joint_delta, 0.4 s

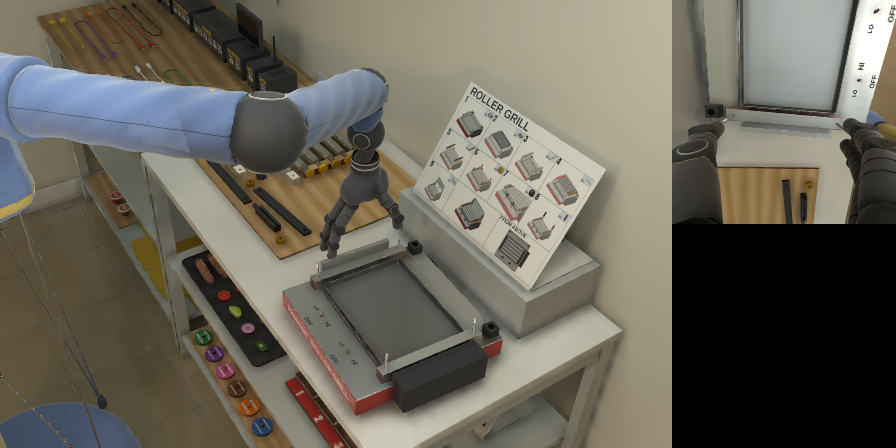R joints 101 62 -118 97 -71 2 -46, 726 -535 1052, 0 -1 -100, -99 16 0, 152, tips 0 -91 176, 15 88 178, -15 89 178. Torso joints 913. Base. Camera -150 -1535 2160, 48 61 -63, 78 -62 0

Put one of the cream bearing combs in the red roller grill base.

R483413517517512501589478t500511500i500481500m500480500 T493 B500500500
